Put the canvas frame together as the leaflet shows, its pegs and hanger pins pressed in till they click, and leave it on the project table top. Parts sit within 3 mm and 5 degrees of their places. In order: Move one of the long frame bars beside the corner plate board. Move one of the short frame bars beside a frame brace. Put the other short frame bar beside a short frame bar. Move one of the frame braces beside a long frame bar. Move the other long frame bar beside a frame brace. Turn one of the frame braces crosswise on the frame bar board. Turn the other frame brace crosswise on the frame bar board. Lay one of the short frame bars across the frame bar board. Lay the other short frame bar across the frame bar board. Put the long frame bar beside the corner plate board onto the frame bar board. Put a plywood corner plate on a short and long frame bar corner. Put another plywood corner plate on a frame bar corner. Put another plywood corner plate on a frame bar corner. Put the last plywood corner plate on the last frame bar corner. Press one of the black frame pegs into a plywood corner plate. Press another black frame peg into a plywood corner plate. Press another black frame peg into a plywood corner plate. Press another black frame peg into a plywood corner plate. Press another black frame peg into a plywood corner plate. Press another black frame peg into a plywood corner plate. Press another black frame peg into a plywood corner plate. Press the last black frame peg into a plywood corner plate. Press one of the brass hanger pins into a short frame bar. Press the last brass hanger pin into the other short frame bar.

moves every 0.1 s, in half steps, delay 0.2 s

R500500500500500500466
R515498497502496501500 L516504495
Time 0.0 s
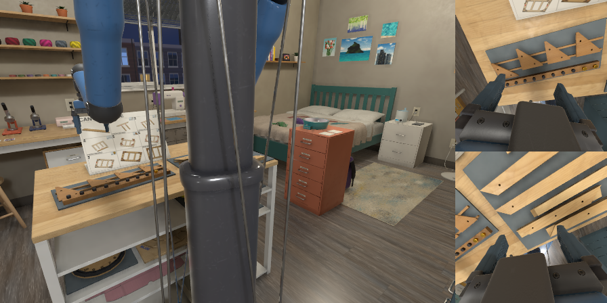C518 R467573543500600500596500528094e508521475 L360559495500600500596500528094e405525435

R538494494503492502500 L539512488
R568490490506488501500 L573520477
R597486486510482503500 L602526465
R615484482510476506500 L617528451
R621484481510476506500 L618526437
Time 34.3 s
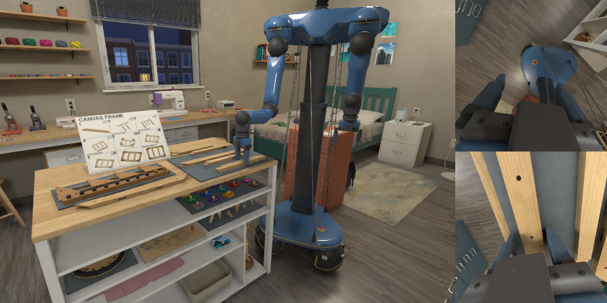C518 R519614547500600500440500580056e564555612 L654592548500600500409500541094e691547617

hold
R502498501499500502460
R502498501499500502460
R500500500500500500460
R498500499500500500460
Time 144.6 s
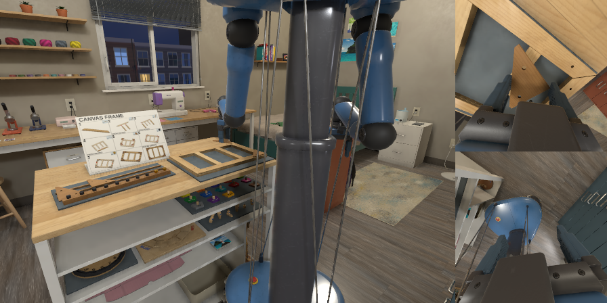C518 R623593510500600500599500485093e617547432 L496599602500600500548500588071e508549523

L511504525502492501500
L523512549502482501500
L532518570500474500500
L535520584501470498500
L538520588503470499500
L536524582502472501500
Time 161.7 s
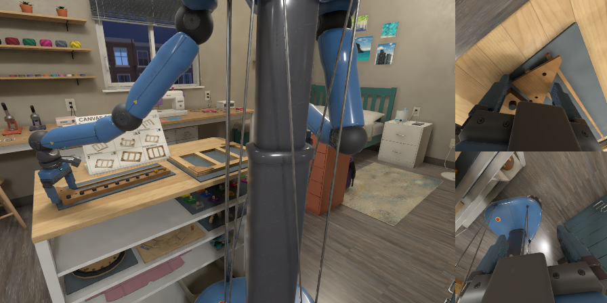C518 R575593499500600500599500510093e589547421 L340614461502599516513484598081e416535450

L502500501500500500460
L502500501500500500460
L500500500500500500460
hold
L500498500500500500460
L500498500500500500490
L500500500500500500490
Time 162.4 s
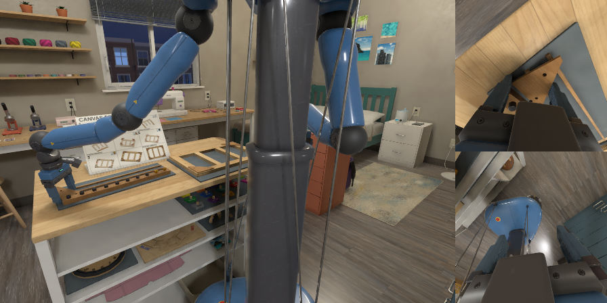C518 R576593499500600500599500510093e589547421 L340614461502599516513484598071e415534450

L500500500500500500490
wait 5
L500472500
L503446504
L517440523498510499500
L533446548497520496500
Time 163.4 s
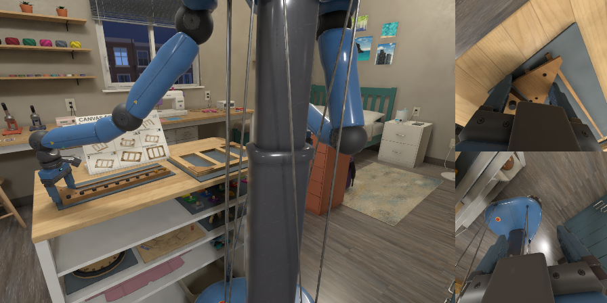C518 R575593499500600500599500510093e589547421 L340613461502599516513484598071e416535450

L550468578496532495500
L563488604495542497500
L569498614493546496500
L571498615493548496500
L571498615493548496500
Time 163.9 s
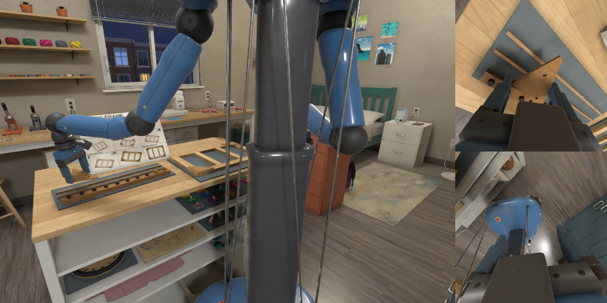C518 R576593499500600500599500510093e589547421 L350601477507599512534487593071e425541457

L569498614494546499500
L570498613494546499500
L570498613494548499500
L569498614493548501500
L566498615493548501500
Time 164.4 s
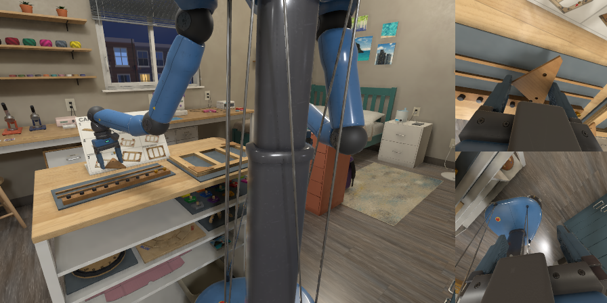C518 R575593499500600500599500510093e589547421 L370600509511599500572492569071e434544471

L566496615493546501500
L566496615495546502500
L565496614494548503500
L565496614494548503500
L565496612495546504500
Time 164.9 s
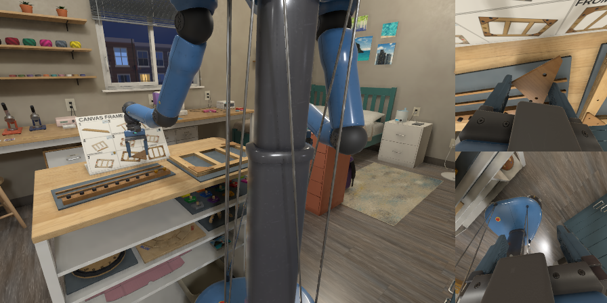C518 R575593499500600500599500510093e589547421 L389600541507599488595497530071e439539489

L559496607497544505500
L545496583498534503500
L530496553499522502500
L515498527500510500500
hold
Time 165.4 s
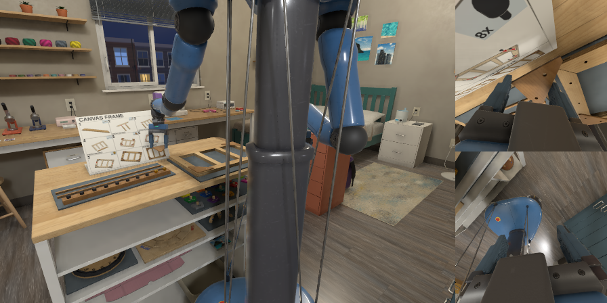C518 R576593499500600500599500510093e589547421 L406599569497598481599501489071e443525510

L498500499500500500500
hold
hold
L520506497
L541514493
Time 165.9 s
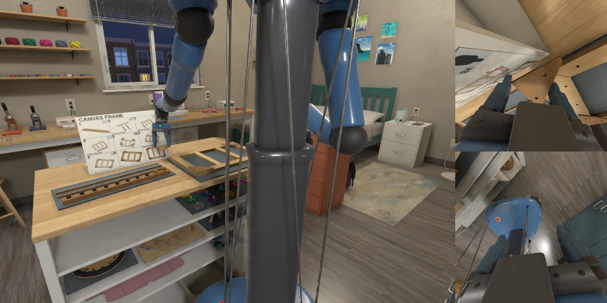C518 R575593499500600500599500510093e589547421 L407599572496598481599502484071e444522514

L559522489
L569524488500498500500
L567528487
L556530490
L532530495
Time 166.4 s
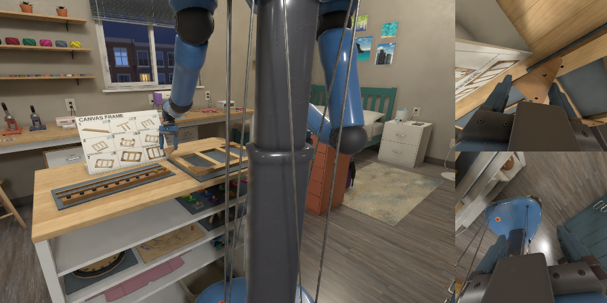C518 R575593499500600500599500510093e589547421 L419603571495598481599502485071e451530509

L511526497
L502520501
L500514500501500498510
L500508500
hold
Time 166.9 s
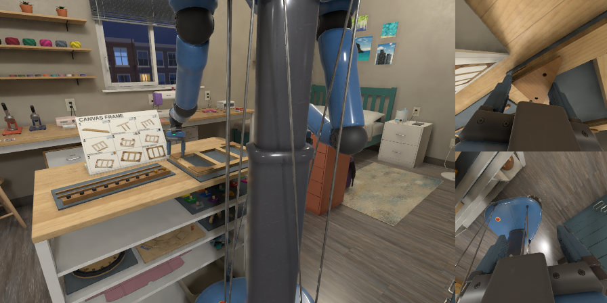C518 R575593499500600500599500510093e589547421 L427611569496598481599502485071e455533507

hold
hold
hold
hold
hold
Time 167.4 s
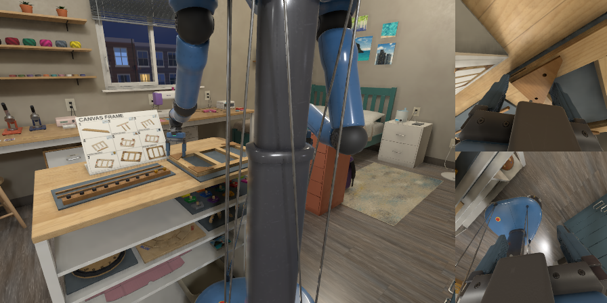C518 R576593499500600500599500510093e589547421 L427612569496598481599501485081e455533507

L500474500
L497450494500498500460
L483448472502492501460
L466458446502486501460
L447476418503480499500
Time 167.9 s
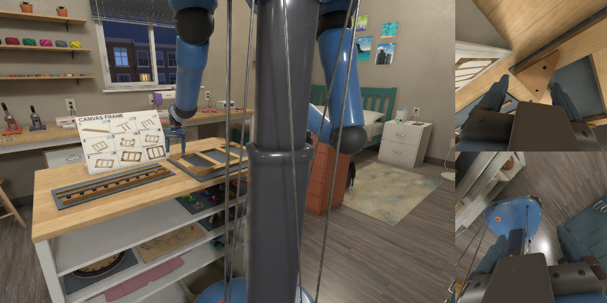C518 R576593499500600500599500510093e589547421 L426605568496598482599501487081e455535505

L433492398503476499460
L429498389504474500470
L430498392504474500500
L432498393504474500500
L430498392504474500500
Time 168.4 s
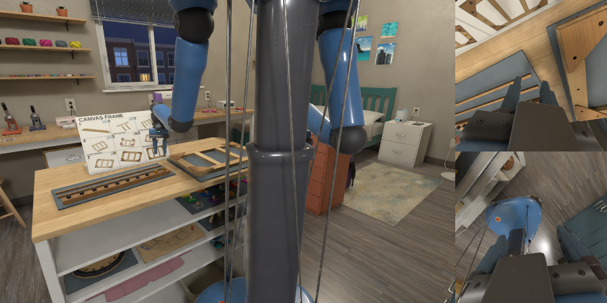C518 R575593499500600500599500510093e589547421 L410600544500599486600501508030e453546486

L431498390503474502500
L430498392503474502500
L430498392503474502500
L429498394503474502500
L429498394503474502500
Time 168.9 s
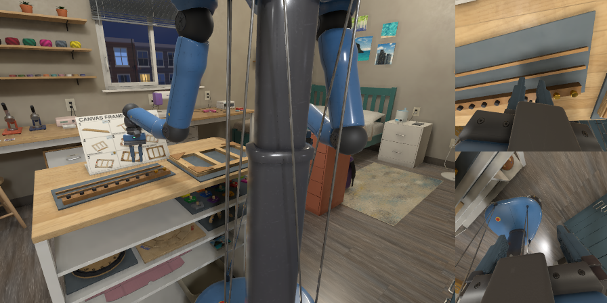C518 R576593499500600500599500510093e589547421 L391600514502600491595501532024e451551470

L427496393503474502500
L427496393503474504500
L427498393503474504500
L428498391503476504500
L429496394503476504500
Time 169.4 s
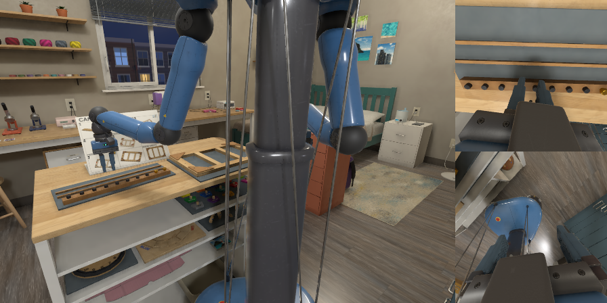C518 R576593499500600500599500510093e589547421 L373599488503600495585500553024e445551461

L430496396503474504500
L435496404503476504500
L451498424501482503500
L467498449501488503500
L481498476
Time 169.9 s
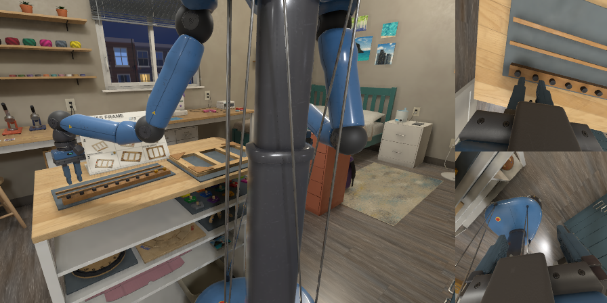C518 R575593499500600500599500510093e589547421 L352598457501600500569500572024e432546453

hold
hold
hold
hold
L500518500
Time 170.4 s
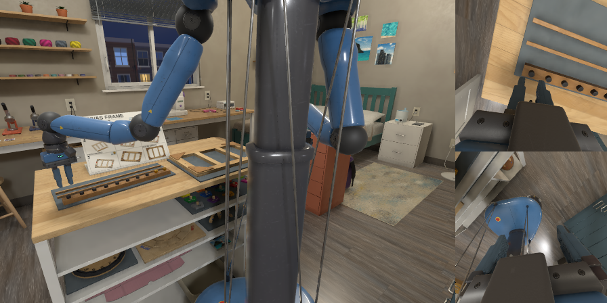C518 R576593499500600500599500510093e589547421 L349598452500600500566500575024e429544450

L500536500
L499542502
L499540502
L500536500
L500528500
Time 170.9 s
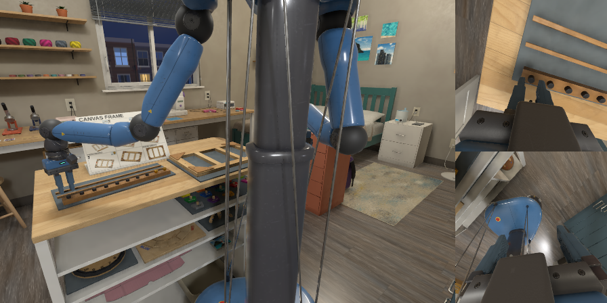C518 R575593499500600500599500510093e589547421 L349606452500600500566500575024e429544450

L500514500
hold
hold
L502500501500498500476
hold
hold
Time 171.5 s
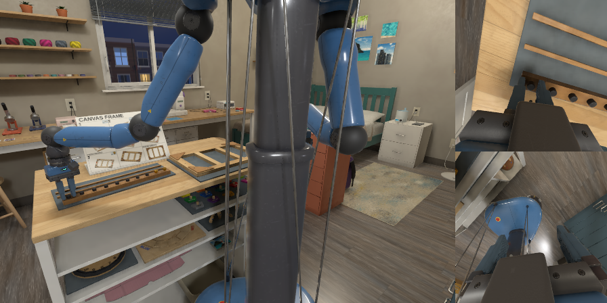C518 R575593499500600500599500510093e589547421 L349611453500600500566500575024e428544450

hold
hold
hold
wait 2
L498474499
L502450501
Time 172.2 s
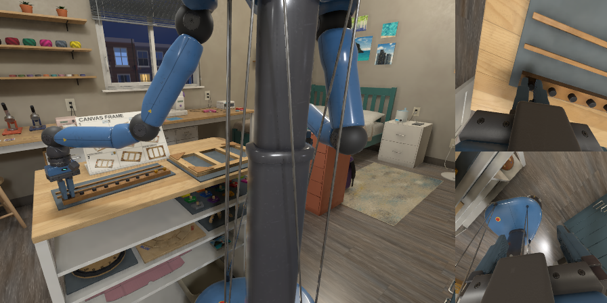C518 R575593499500600500599500510093e589547421 L349611453500600500566500575013e429544450

L510442515
L523446536
L543466566
L561488592
L568500604
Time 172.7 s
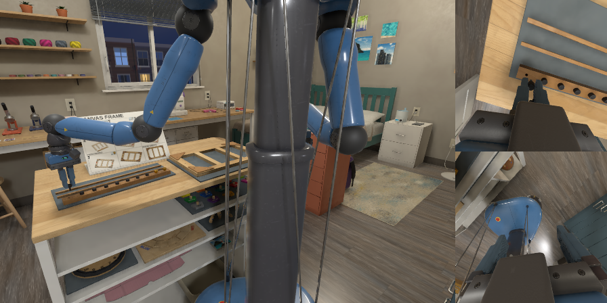C518 R575593499500600500599500510093e589547421 L350601455499600500566501575013e431545452

L569500605
L571500606
L571500606
L571500606
L569500605
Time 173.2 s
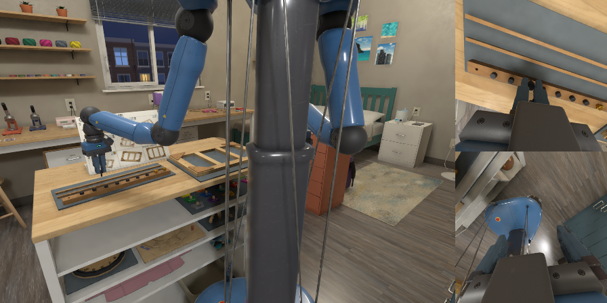C518 R576593499500600500599500510093e589547421 L370598483499600499566501575013e445551459

L568502607
L568500607
L570500608
L568500607
L568500607
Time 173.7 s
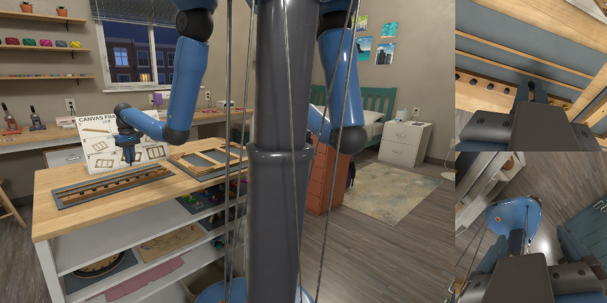C518 R576593499500600500599500510093e589547421 L389598512499600499566501575013e453552466

L570500608
L570498608
L568498607
L568498607
L569500605
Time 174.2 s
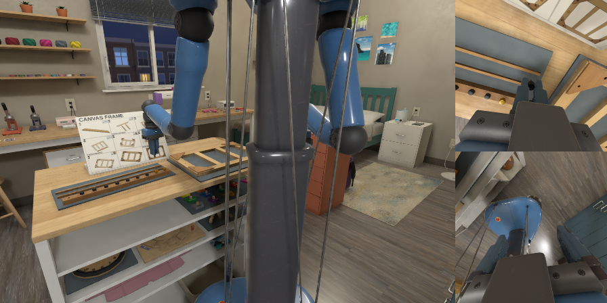C518 R575593499500600500599500510093e589547421 L409598542499600499566501575013e455550477

L568500604
L563498597
L548498575
L530498549
L513498521
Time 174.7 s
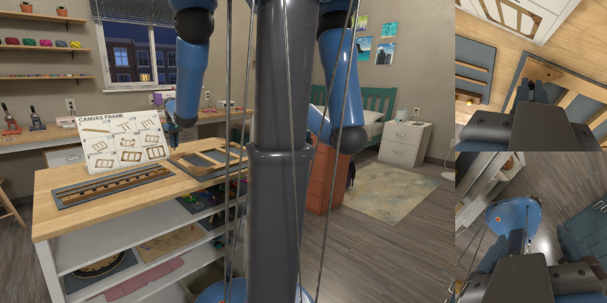C518 R576593499500600500599500510093e589547421 L428598570499600499566501575013e457542496

L503498506
hold
hold
hold
hold
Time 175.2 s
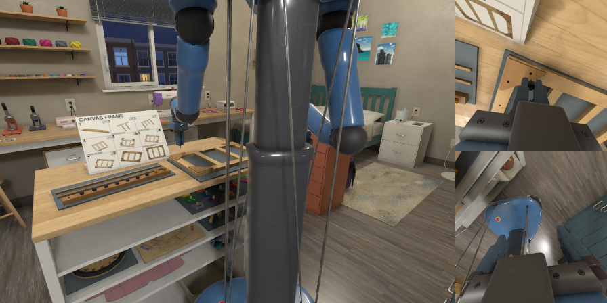C518 R575593499500600500599500510093e589547421 L432598577500600500566500575013e458539501

hold
L499500497
hold
hold
hold
L500520500
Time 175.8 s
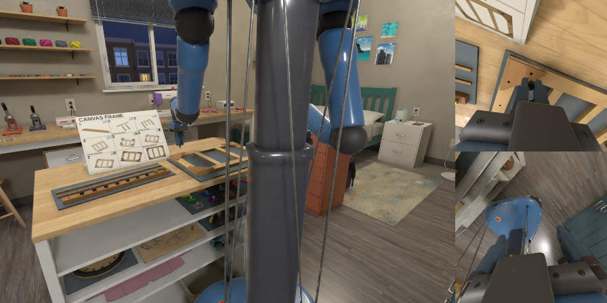C518 R576593499500600500599500510093e589547421 L432598576500600500566500575013e458539501

L498538499
L498536499
L500526500
L500520500
L500516500
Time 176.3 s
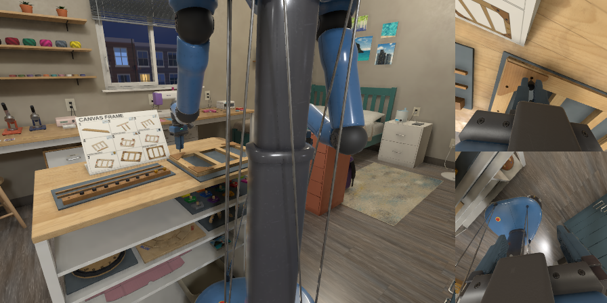C518 R576593499500600500599500510093e589547421 L432604576500600499566501575013e458539501

L500514500
L500514500
L500516500
hold
hold
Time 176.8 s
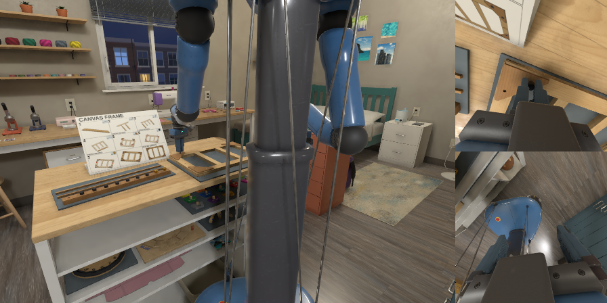C518 R576592498500600500599500510093e589547421 L432607576499600500566500575013e457538502

L500518500
hold
hold
L500512500
L500506500
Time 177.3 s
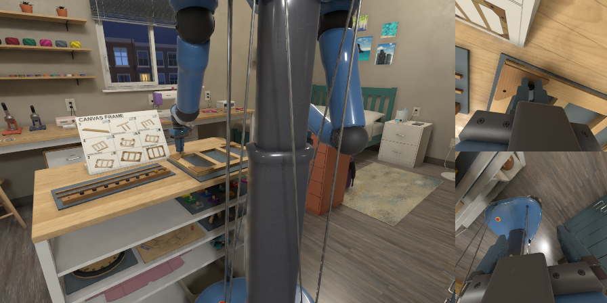C518 R576593498500600500599500510093e589547421 L432607576499600500566501575013e457538502

L500500500
L500494500
hold
hold
hold
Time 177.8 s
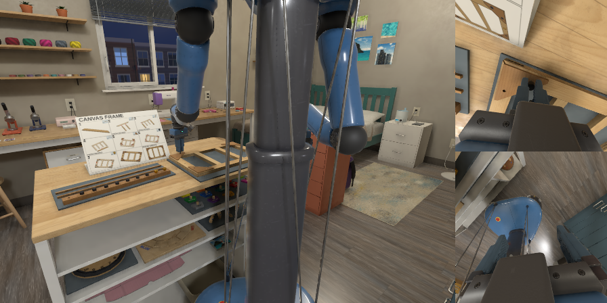C518 R575593499500600500599500510093e589547421 L432607576500600499566501575013e457538501

L501500503
L501500503
hold
L500504500
L500510500
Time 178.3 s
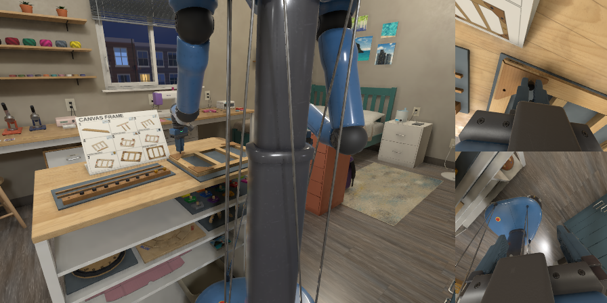C518 R576592499500600500599500510093e589547421 L432606577500600500566500575013e457538501

L500514500
L500514500
L500512500
hold
hold
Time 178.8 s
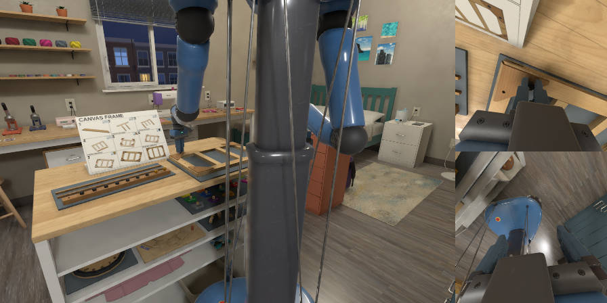C518 R576593499500600500599500510093e589547421 L432608577499600500566500575013e457538502

L501514498
L502522497
L503528495
L502534492
hold
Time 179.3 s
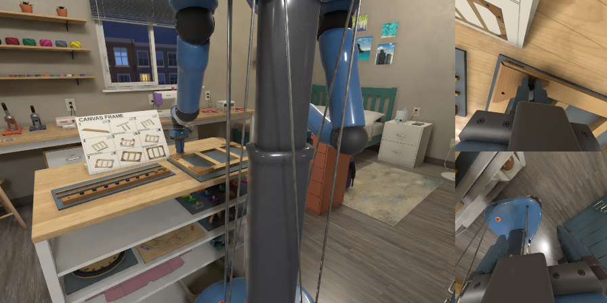C518 R576592498500600500599500510093e589547421 L432609577499600500566500575013e457538502

hold
L502512497
L501500498497502498510
L500498500
hold
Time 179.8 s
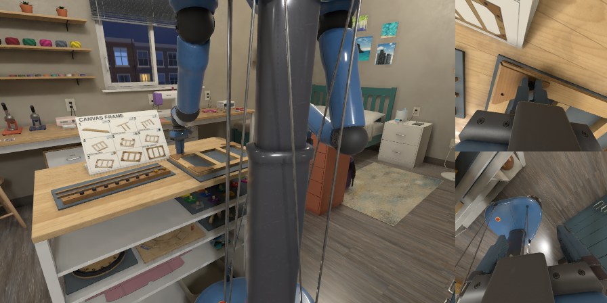C518 R576593498500600500599500510093e589547421 L432610577499600501566500575013e457538502

hold
hold
hold
L500500500
hold
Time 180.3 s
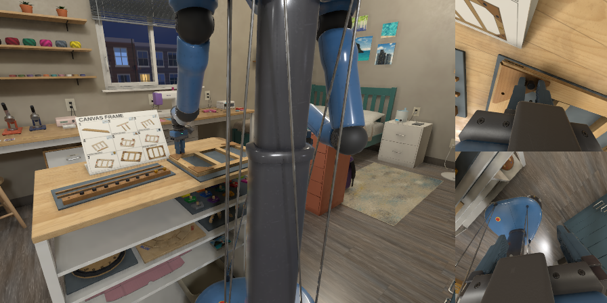C518 R576592499500600500599500510093e589547421 L432610576500600500566500575023e457538502

hold
hold
hold
hold
L498474499
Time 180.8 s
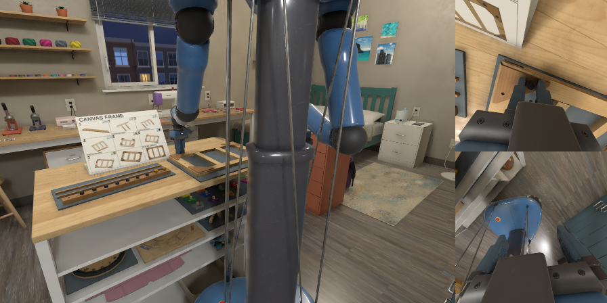C518 R576593499500600500599500510093e589547421 L432610577500600499566501575023e457538502

L493450492
L473456458
L453476421
L437488396
L428494387
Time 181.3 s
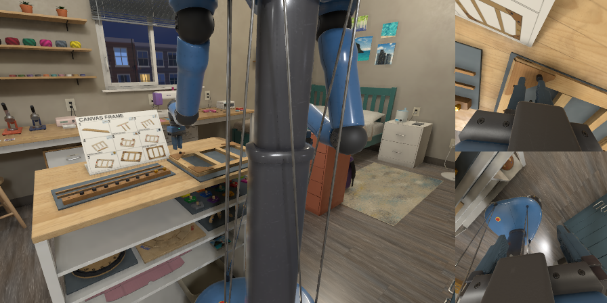C518 R576593499500600500599500510093e589547421 L428602570500600500566500575023e457541498

L426498383
L427500381
L429500382
L428498384
L426498383
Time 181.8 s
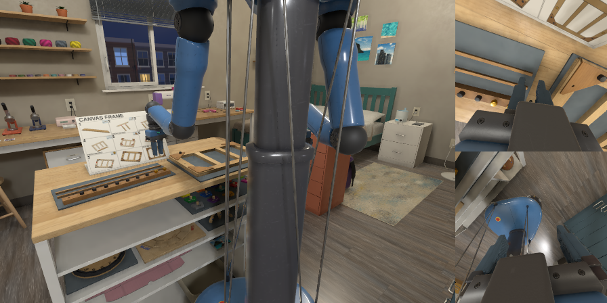C518 R575593499500600500599500510093e589547421 L408600540500600500566500575023e455550477

L426498383
L427498381
L427498381
L427500381
L426498383
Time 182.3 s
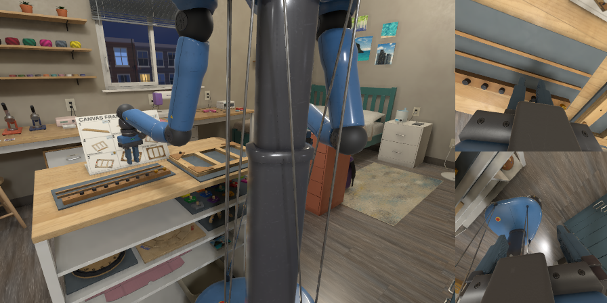C518 R575593499500600500599500510093e589547421 L388599508500600500566500575023e454553464

L426498383
L426498383
L428498384
L431498390
L447498415
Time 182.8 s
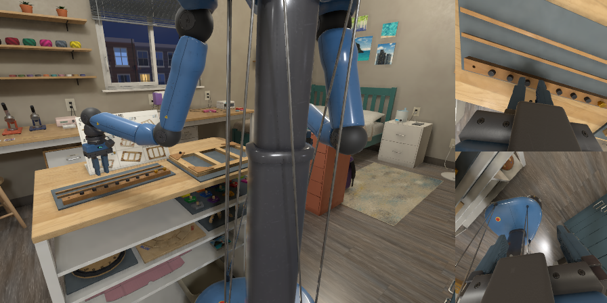C518 R576593499500600500599500510093e589547421 L368599476500600500566500575023e446551457

L463498443
L482498471
hold
L498500499
hold
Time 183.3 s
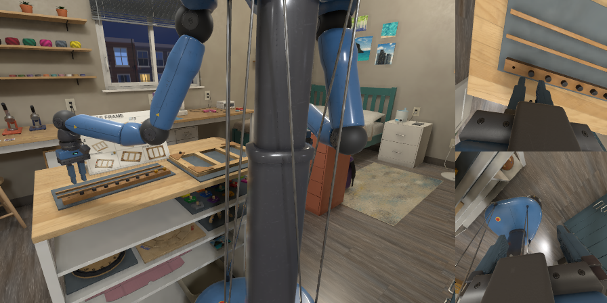C518 R575593499500600500599500510093e589547421 L357598460500600500566500575023e436548453

L500502500
L500518500
L500534500
L500542500
L500542500
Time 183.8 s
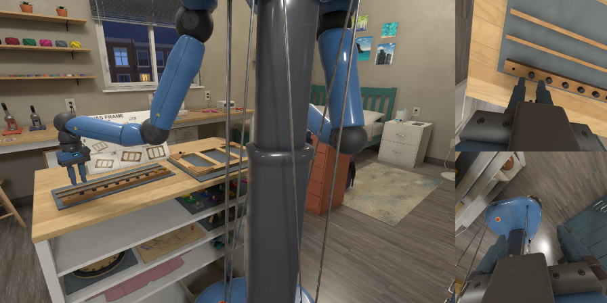C518 R575593499500600500599500510093e589547421 L357601460500600500566500575023e436548453

L501534498
L501526498
L500516500
hold
hold
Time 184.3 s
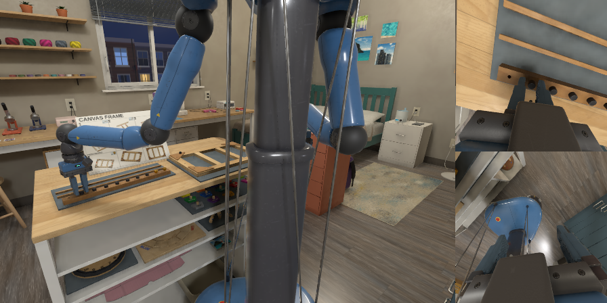C518 R575593499500600500599500510093e589547421 L357611459500600500566500575023e437548453

L500498500500500500477
hold
hold
hold
hold
hold
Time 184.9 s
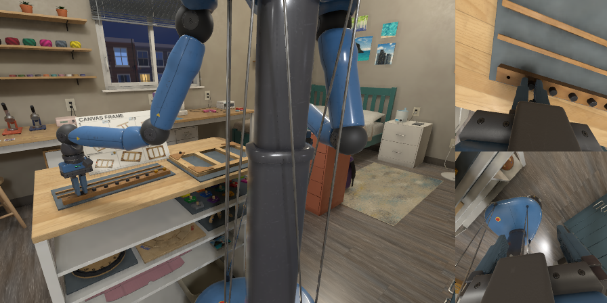C518 R576593499500600500599500510093e589547421 L357611459500600500566500575014e437548453

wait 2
L500474500
L503450504
L514442517
L526446535
L547466568
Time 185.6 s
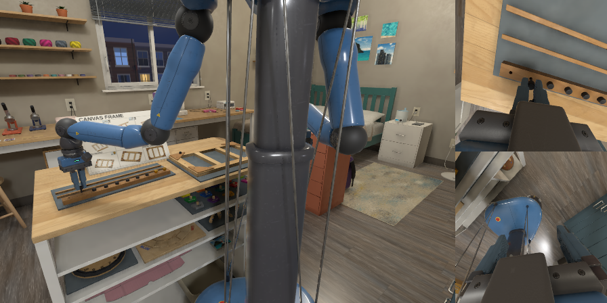C518 R575593499500600500599500510093e589547421 L357605460500600500566500575013e437548453

L565490593
L574500606
L576500607
L576500607
L576500607
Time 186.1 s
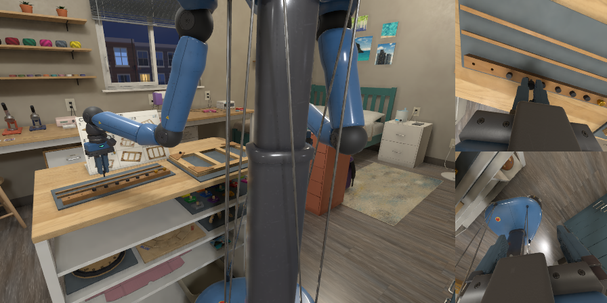C518 R576593499500600500599500510093e589547421 L373598482500600499566501575013e447552457

L576500607
L575500608
L576500609
L577500607
L576500607
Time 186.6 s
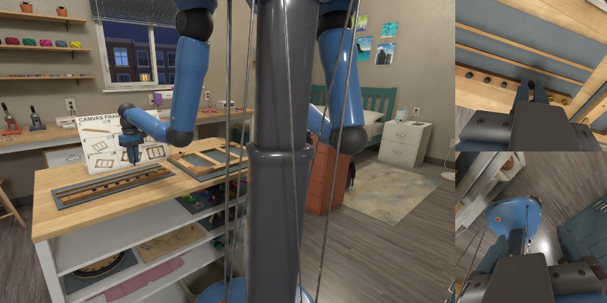C518 R575593499500600500599500510093e589547421 L394597511499600499566501575013e456554463

L575500608
L575500608
L575500608
L573500607
L568500600
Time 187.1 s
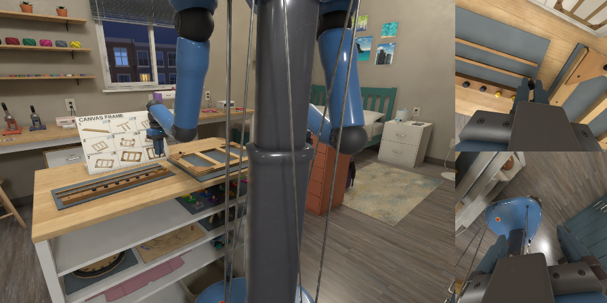C518 R576593499500600500599500510093e589547421 L413597537500600499566501575013e458552473

L552498575
L533498551
L516500525
L505500507
hold
